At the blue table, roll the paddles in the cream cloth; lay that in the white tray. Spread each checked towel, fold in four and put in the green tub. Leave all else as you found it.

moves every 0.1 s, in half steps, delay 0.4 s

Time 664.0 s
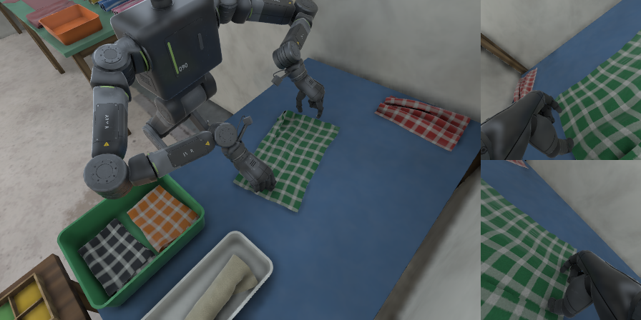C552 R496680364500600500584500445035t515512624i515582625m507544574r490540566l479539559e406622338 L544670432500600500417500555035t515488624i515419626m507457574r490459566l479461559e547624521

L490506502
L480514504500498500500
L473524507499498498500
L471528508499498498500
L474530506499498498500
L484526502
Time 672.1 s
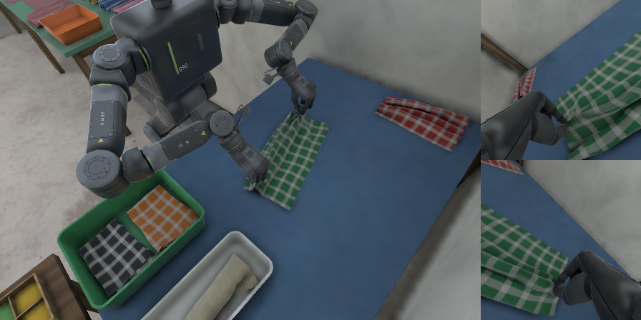C552 R495668364500600500583500444000t514535625i517548624m507545564r490542557l478541552e406617337 L537668433500600500416500555000t514464625i517449625m507455564r490458557l478459552e547625520

hold
R494490500500502500500 L497490499500502500500
R489480500 L495480498
R483464501 L493464494500504500500
R479456502500504500500 L491454493500504500500
R473446503 L488444492500506500500
R470440501500506500500 L485440491500508500500
R468442502 L485442491502508499500
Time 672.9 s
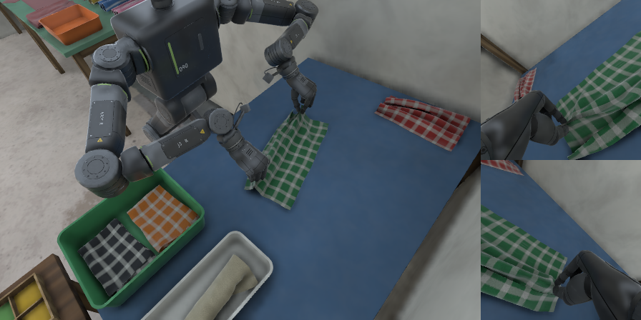C552 R494666364500600500582500443000t514535625i517548624m507545564r490542557l478541552e405615336 L537666432500600500417500556000t514464625i517449625m507455564r490458557l478459552e547624519

R469444504500506500500 L485444491502506499500e513476475
R469450504 L487448490500506500500
R469452504500506500500 L487452490500506500500
R467454505500506500500 L485454491500506500500
R466452506500508500500 L485454491500506500500
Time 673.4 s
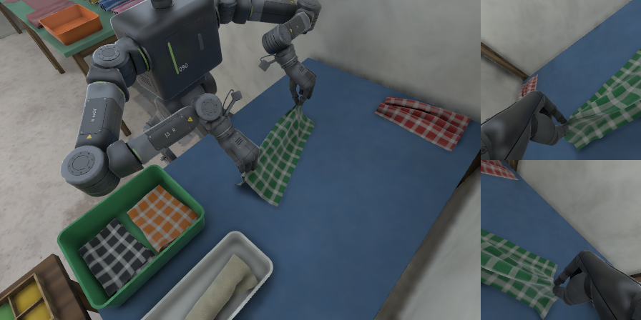C552 R487653364500600500580500440000t514535625i517548624m507545564r490542557l478541552e401610335 L534653430500600500420500560000t514464625i517449625m507455564r490458557l478459552e550619514

R466456506 L485456491500506500500
R470462506500506500500e486474497 L488462492500506500500
R476470505 L489470494
R484478504499504503500 L492480497
R492488501 L496488500500502500500
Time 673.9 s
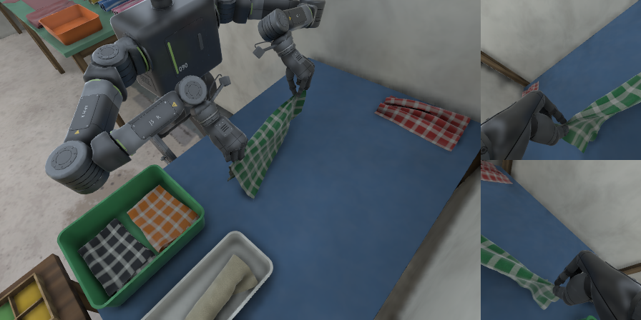C552 R480642365501600500577500436000t514535625i517548624m507545564r490542557l478541552e397604334 L531642428500600500423500564000t514464625i517449625m507455564r490458557l478459552e552615508

hold
R498498501500500500500 L500498500
hold
hold
hold
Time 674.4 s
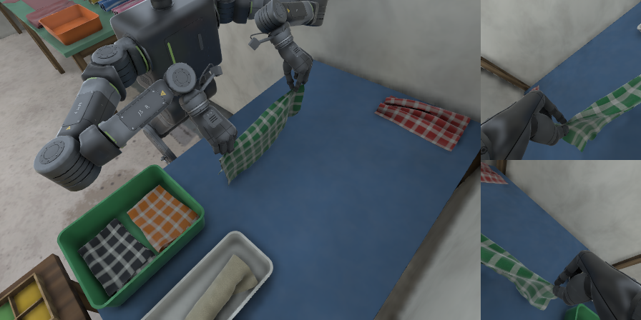C552 R476637366500600500575500434000t514535625i517548624m507545564r490542557l478541552e395601334 L529637426500600500425500566000t514464625i517449625m507455564r490458557l478459552e553613505

hold
R499500503
hold
hold
hold
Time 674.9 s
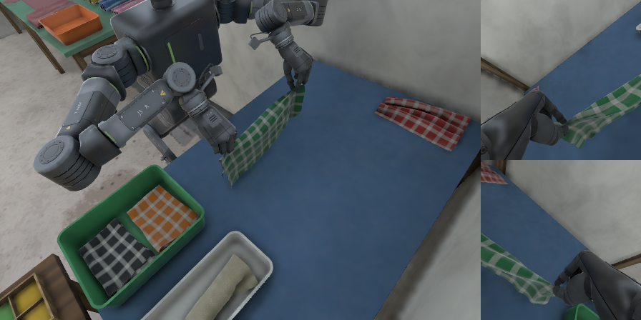C552 R476636366500600500575500434000t514535625i517548624m507545564r490542557l478541552e395601334 L529637426500600500425500566000t514464625i517449625m507455564r490458557l478459552e553613505

hold
hold
hold
hold
hold
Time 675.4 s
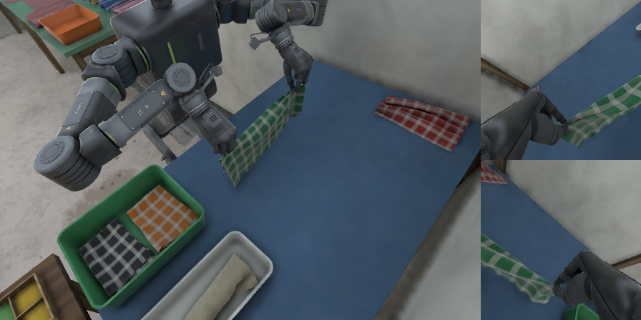C552 R475637366500600500575500434000t514535625i517548624m507545564r490542557l478541552e396601334 L529637426500600500425500566000t514464625i517449625m507455564r490458557l478459552e553613505

hold
hold
hold
hold
hold
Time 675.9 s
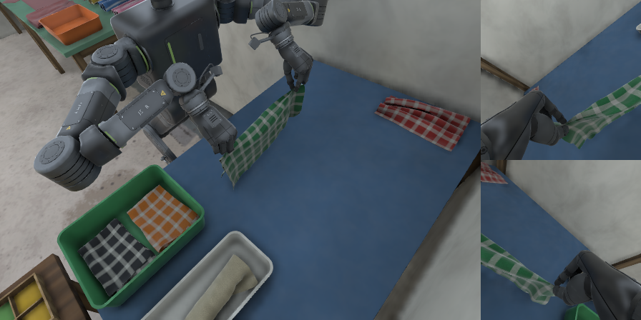C552 R476637366500600500575500434000t514535625i517548624m507545564r490542557l478541552e396601334 L529637426500600500425500566000t514464625i517449625m507455564r490458557l478459552e553613505

hold
hold
hold
hold
hold
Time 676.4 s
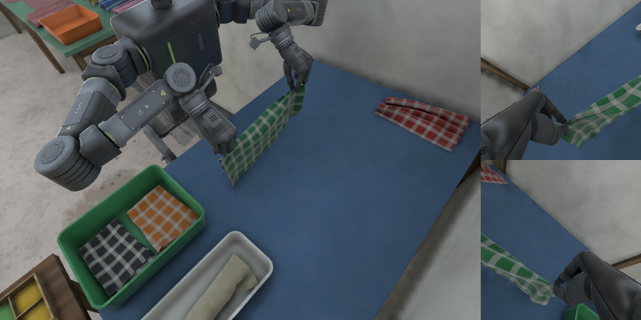C552 R476637366500600500575500434000t514535625i517548624m507545564r490542557l478541552e396601334 L529637426500600500425500566000t514464625i517449625m507455564r490458557l478459552e553613505

hold
R505508496 L505508496
R511518491 L511518491
R519532483 L520532485
R525538481 L525538481
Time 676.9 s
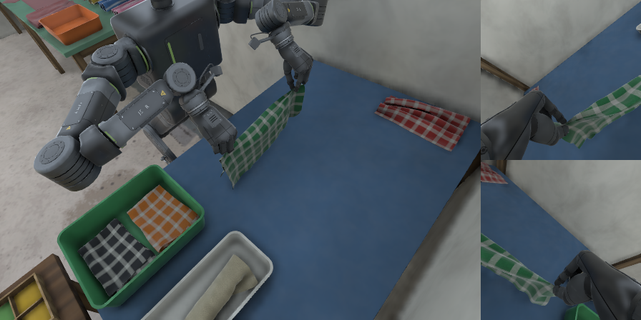C552 R476637366500600500575500434000t514535625i517548624m507545564r490542557l478541552e396601334 L529637426500600500425500566000t514464625i517449625m507455564r490458557l478459552e553613505

R526542479503500501500 L526544479501500502500
R526540479 L526540479502500504500
R525540477504500505500 L525540477504500505500e498510494
R527542476505500507500 L529540475505500507500
R532542472508500508500 L532542472508500508500
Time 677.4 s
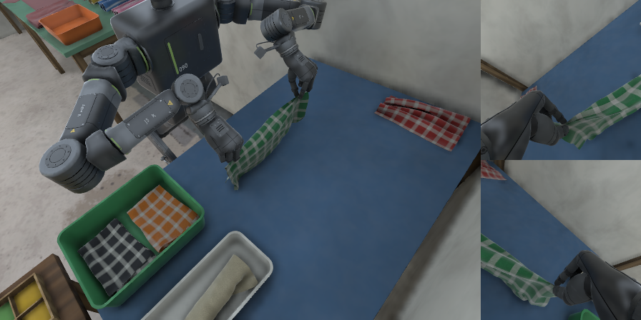C552 R480644362499600500575501434000t514535625i517548624m507545564r490542557l478541552e396605334 L534644422500600501425499566000t514464625i517449625m507455564r490458557l478459552e552617506

R537542469508500510500 L535544470508500510500
R538542467509500511500 L538544467509500511500
R538542467509500511500 L538542467509500511500
R533538471508500510500e532506504 L535538470508500510500
R531534474508500508500 L529534475508500510500
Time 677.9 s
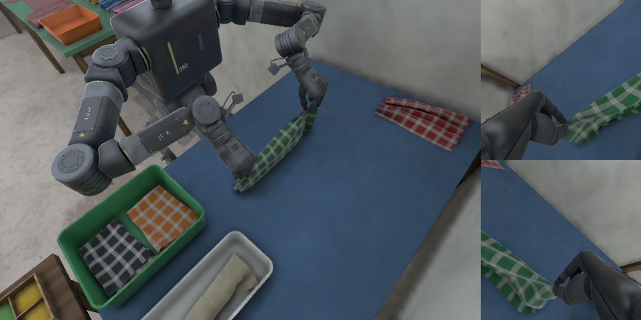C552 R487655356493600506575509434000t514535625i517548624m507545564r490542557l478541552e400609335 L541655416494600506425491566000t514464625i517449625m507455564r490458557l478459552e551620503

R528530478508500508500 L526532479508500508500
R525530477508500508500 L526530479506500508500
R524530479508500508500 L526530479506500508500
R526530479508500510500 L525528477508500508500
R527530476509500511500 L527528476511500511500
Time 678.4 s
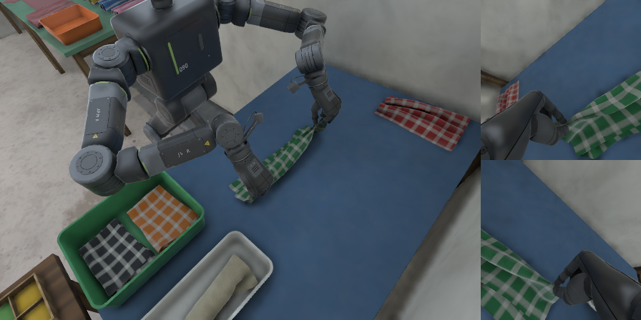C552 R496665349485598513573520435000t514535625i517548624m507545564r490542557l478541552e408612336 L549665409484598514427479565000t514464625i517449625m507455564r490458557l478459552e550623496

R529528475512500512500 L529528475512500512500
R529526475512500512500 L531526474510498513500
R528522478509500511500 L527524476509500511500
R522518480506500508500 L522518480508500508500
R517512484505500507500 L516514487505500507500
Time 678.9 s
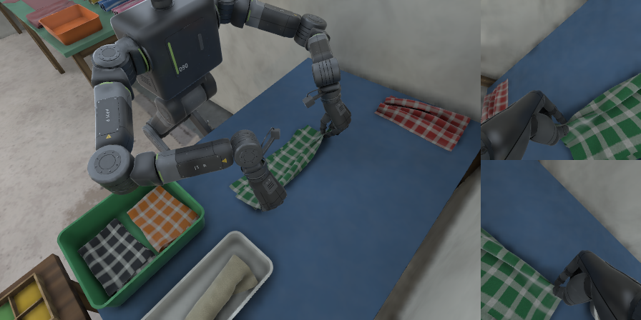C552 R502672343476595521571532438000t514535625i517548624m507545564r490542557l478541552e417615338 L555672403476595522429467563000t514464625i517449625m507455564r490458557l478459552e549624487

R511506489 L511508491503500503500
R508504494503500501500 L508504494
R505500496500502500500 L505500496500500500500
hold
hold
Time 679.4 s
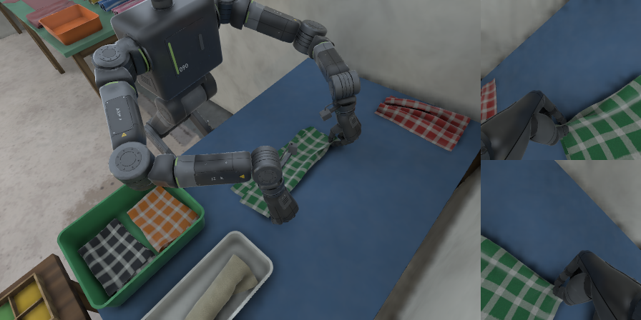C552 R507677338469591527568542440000t514535625i517548624m507545564r490542557l478541552e426616341 L561677398469591528432458560000t514464625i517449625m507455564r490458557l478459552e547625479

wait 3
L497498503
hold
hold
L499496503
hold
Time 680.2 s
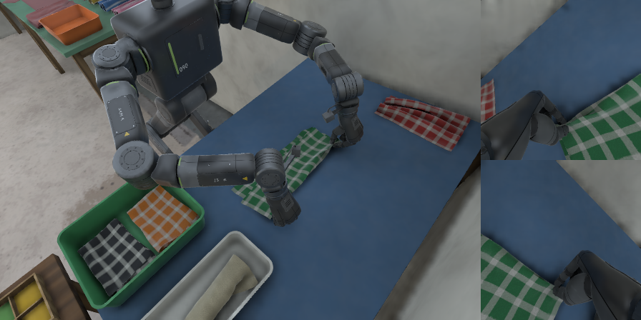C552 R508677338469591528568542440000t514535625i517548624m507545564r490542557l478541552e427616341 L561677398469591528432458560000t514464625i517449625m507455564r490458557l478459552e546624478

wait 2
Ri501493497
Rt501500499i500504501m500499502r500500502l501499501 Lt501501500i500497501m500501502r500500502l501500501
R499496503t501483500i498526503m500499507r500500504l501498503 L498496501t500518501i498477502m500500506r500500504l500500503
Rt501472500i498540502m500499509r500498508l501498506 Lt500530500i498465501r501503505l500501504
R499494503499500498500t500473500i498531500l500499505 L498494501499500498500t500528499i499472499m500500506r500502506
R498494501t500484499i499523498 L499496503i500476497m500500502r500501505
R498496501497500497500t500494499i499518498m500500501l500500502 L501498502498500496500i500480496m499501504r500500502l500500502
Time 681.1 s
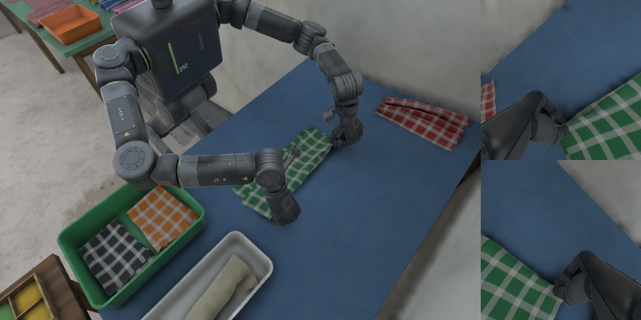C552 R508677338469591528568542440000t514534625i517548625m507544566r490542558l479541553e427616341 L561677398469591528432458560000t515465625i517447626m507456566r490458559l479459553e547624478

R498496501i499516497l500500501 L501496502t500502500i500483496r500499501
R498494501497500497500i500513498 L499494503497500497500i500486497m500500502
R496488502496500495500 L499488503496500495500e506492510
R491476504492500490500 L499472507492500490500l500501501
R487462505488500486500i500497501e465482484 L498456510488500488500i499504502
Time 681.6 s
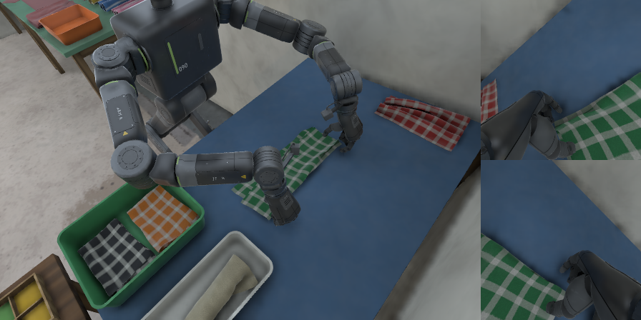C552 R508676338471592526569539439045t515505625i515587625m507544574r490540566l479539559e426616341 L561676398470592526431460561046t515496624i515413625m506456573r490460566l478460557e547624479

R483456507484500483500i500493501 L497450514488500488500i499508503l501501501
R485460506487500484500 L499454513491500489500i500508502
R490476506491500489500i500496501 L499470509494500492500
hold
hold
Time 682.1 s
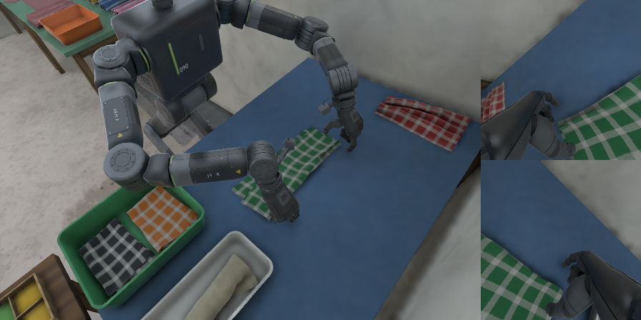C552 R507671338477595520571530437050t515504624i515595625m507544574r490540566l479539559e419613338 L561670399476595521429469563051t515496624i515404624m506456574r490460566l478460559e549622485

hold
hold
R490498502497500497500 L507490512497500499500
R479498502492500492500 L520484522493500494500
R465500504488500488500 L537476537491500489500
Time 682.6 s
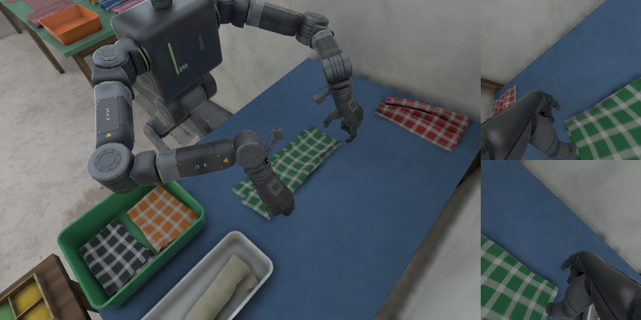C552 R505667339484598515573522435047t515504624i515589626m507544574r490540566l479539559e416612337 L562666400481597517428474564048t515496624i515411625m506456574r490459566l479461559e550621487

R458500509487500484500 L543472547488500488500
R456502509484500483500 L551470555488500488500
R461504510484500483500 L551474555488500488500
R469506509487500484500 L549480551491496489500e501486560
R473510509488500486500 L544486549492494490500
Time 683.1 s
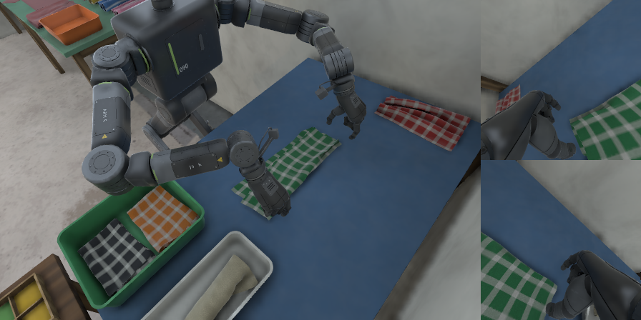C552 R501667339489599509574514434047t515504624i515589626m507544574r490540566l479539559e408613336 L567663404486598513427480565048t515496624i515411625m506456574r490459566l479461559e551620495

R477512507490500487500 L544488549494488492500
R478514509490500487500 L542490550494484492500
R480514508491500489500 L540490544494482492500
R484514509492498490500 L536492539495484493500
R487512505492500492500 L528494532496486495500
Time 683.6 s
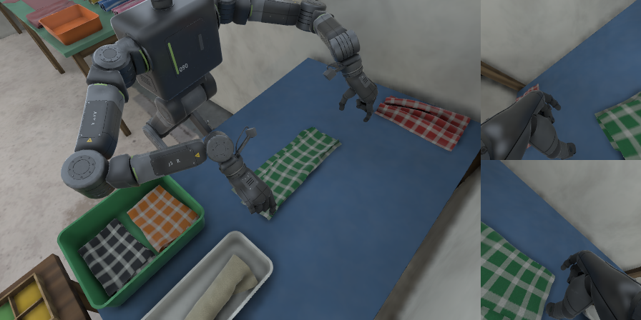C552 R494669340503600497575496433047t515504624i515589626m507544574r490540566l479539559e397616336 L579658416495600504424493564048t515496624i515411625m506456574r490459566l479461559e551617509

R491508504496500495500 L518494523498490496500
R494502502497500497500 L506496510499494498500
hold
hold
R498498501 L498498501
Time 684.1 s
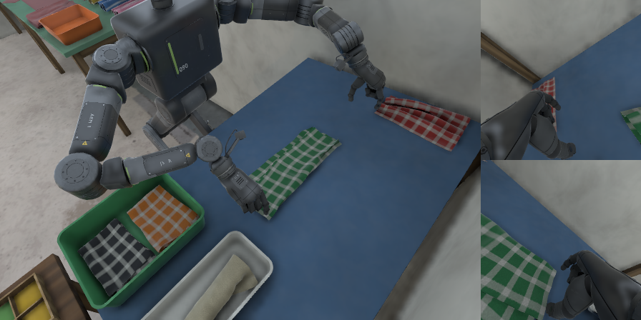C552 R490673342511599490574485434047t515504624i515589626m507544574r490540566l479539559e391619337 L588657426500600500416500554048t515496624i515411625m506456574r490459566l479461559e550617516

hold
R498502501
R500506500
R502512499
R502516499
R500516500e504500500
R499514498
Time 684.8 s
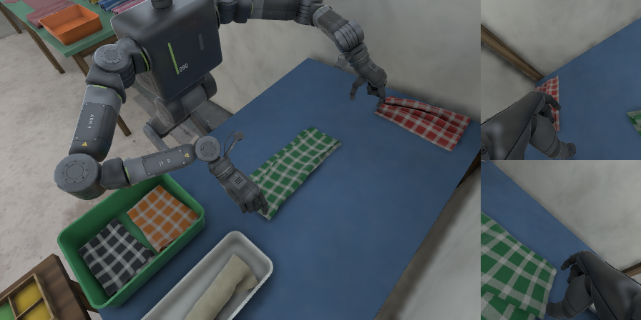C552 R490674342512599489574484435047t515504624i515589626m507544574r490540566l479539559e391619337 L589657426500600500415500552048t515496624i515411625m506456574r490459566l479461559e550617516

R499508498
R498506501
R495502504
R492502506
R487502510
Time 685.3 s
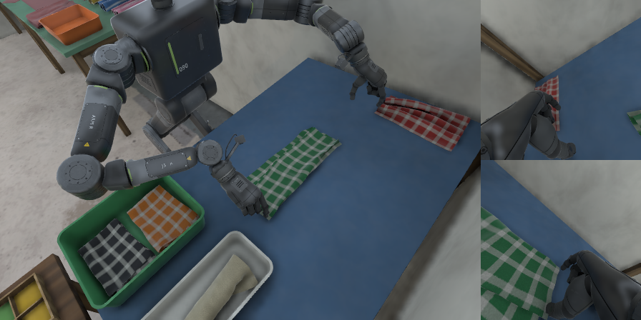C552 R490677341512599489574484435047t515504624i515589626m507544574r490540566l479539559e392620338 L589656426500600500415500552048t515496624i515411625m506456574r490459566l479461559e550616516

R481502517
R478502520
R474502521t501497500
R475502519
R475502519
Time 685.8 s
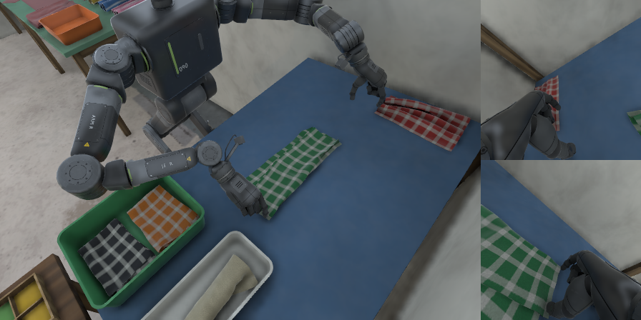C552 R489678342512599489574484435045t515506624i515589626m507543574r490540566l479539559e391620338 L589657426500600500415500552048t515496624i515411625m506456574r490459566l479461559e550616516

R475502519t500496500
R475502519
R476502516
R479502513
R487498510
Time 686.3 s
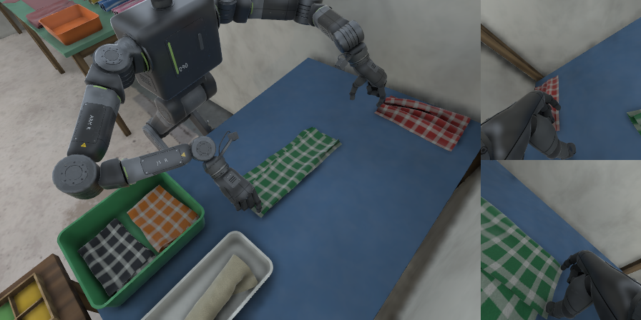C552 R484678347512599489574484435046t516506624i515589626m507543574r490540566l479539559e387620338 L589657426500600500415500552048t515496624i515411625m506456574r490459566l479461559e550616516

R492490506
R496482502
R498474501t499500500
R498478501t500501500
R498488501t500502500
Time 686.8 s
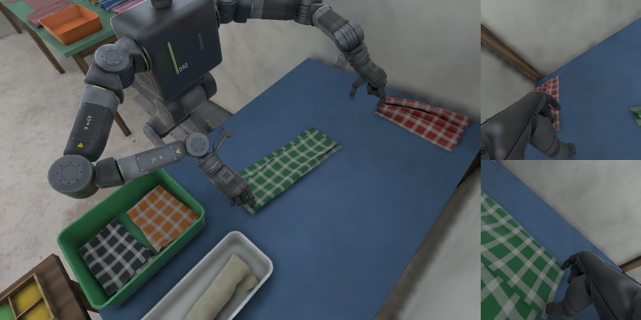C552 R481678350512599489574484435048t515503625i515589626m507544574r490540566l479539559e385620339 L589657426500600500415500552048t515496624i515411625m506456574r490459566l479461559e550616516

hold
hold
hold
R496498502503502501500t500505500i500496500
R494500502504504505500t500510500i500491500
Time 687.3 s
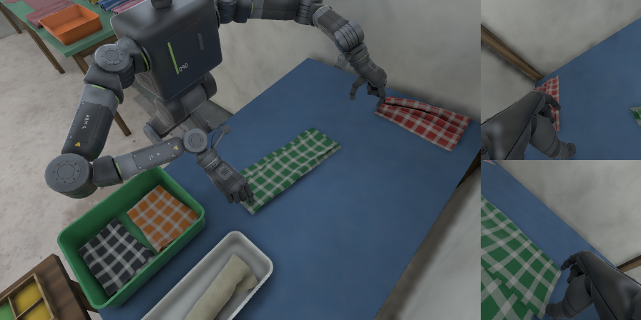C552 R480674350512599489574484435047t515504624i515589626m507543574r490540566l479539559e384619338 L589657426500600500415500552048t515496624i515411625m506456574r490459566l479461559e550616516

R493500505508508508500t500511500i500490500
R493500505510510509500t500502500i500499500
R492500506511512511500t500506499i500494499m500500498r500501498l500500498e517494495
R492502506511512511500t500502500i500497500m500500501r500500501l501500500e517492495
R492502506508510510500t500499500i500499500r500500501l500500501
R493500505505508507500t500504500i500495500m499500500r499500500l501500500
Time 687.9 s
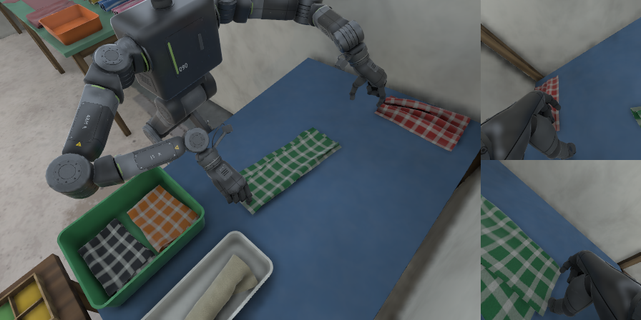C552 R479674351507600493571490431033t515514625i515580626m507543574r490540566l479539559e386619338 L589657426500600500415500552048t515496624i515411625m506456574r490459566l479461559e550616516

R494498502503504503500t500501500i500499500m499500500r499500500l500500501
hold
Ri500502500m500500501r500500501
hold
hold
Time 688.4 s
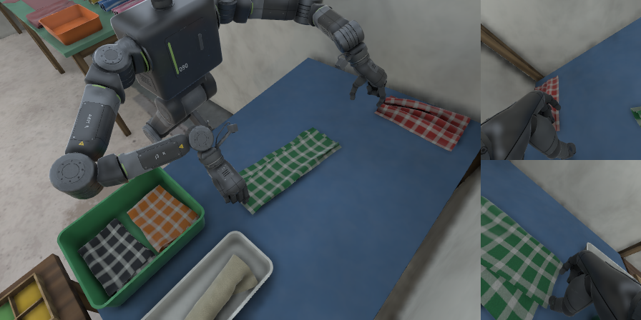C552 R478675352500600500566499425027t515517624i515575625m506543574r490540565l479539559e389618337 L589657426500600500415500552048t515496624i515411625m506456574r490459566l479461559e550616516

R498504501l500500499
R499510503
R499516503
R501516502
R500514500
R498512501
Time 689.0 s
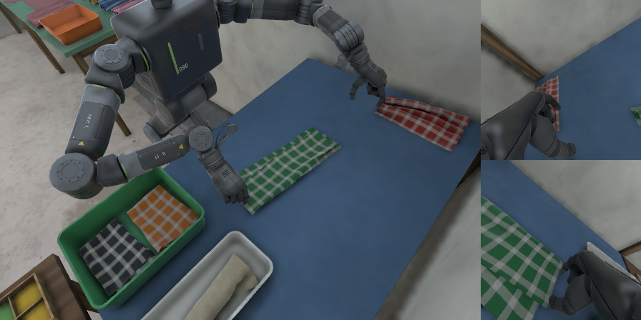C552 R478676352500600500566500425029t515517624i515577626m506543575r490540566l478539560e389618337 L589657426500600500415500552048t515496624i515411625m506456574r490459566l479461559e550616516

R498508501
R498506501
hold
hold
hold
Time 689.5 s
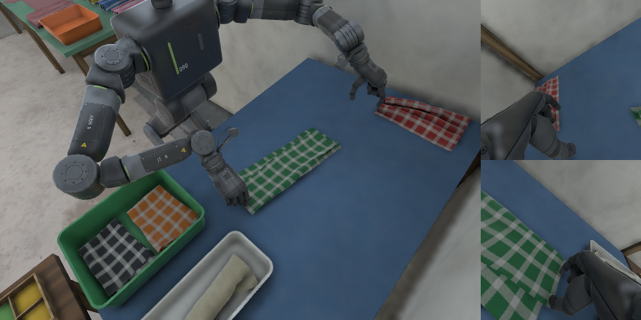C552 R478679352501600500566500425029t515517624i515577625m506543575r490540566l478539559e389620338 L589657426500600500415500552048t515496624i515411625m506456574r490459566l479461559e550616516

Rt500505500i500495500
hold
Ri500495500
Rt500504500i500495500
Rt500504500i500494500
Rt500504500i500494500
Rt500505500i500494500
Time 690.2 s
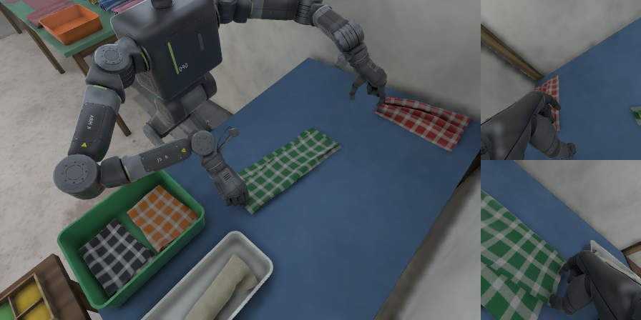C552 R478679352501600500566499425024t515519624i515574626m506543574r490540566l478539559e389620338 L589657427500600500415500552048t515496624i515411625m506456574r490459566l479461559e550616516

Rt500505500i500493500
Rt500505500i500493500
Rt501505500i501493500
Rt500505500i501492500
Rt500505500i501492499
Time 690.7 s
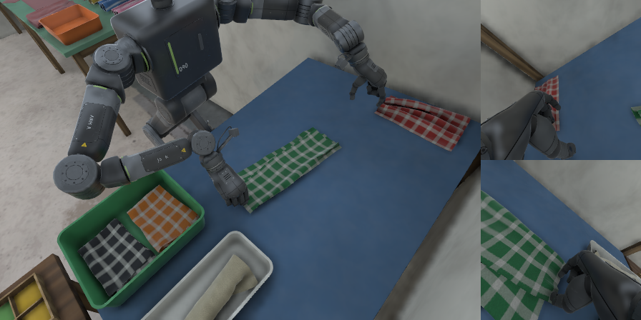C552 R478679352501600500566499425016t515524625i515568626m506543574r490540566l478539559e389620338 L589657427500600500415500552048t515496624i515411625m506456574r490459566l479461559e550616516

R494504502501500502500t500505500i501491499
Rt500505500i501492500
R496504502t500506500i501494500
Rt500506500i501494499
Rt500507499i501494498
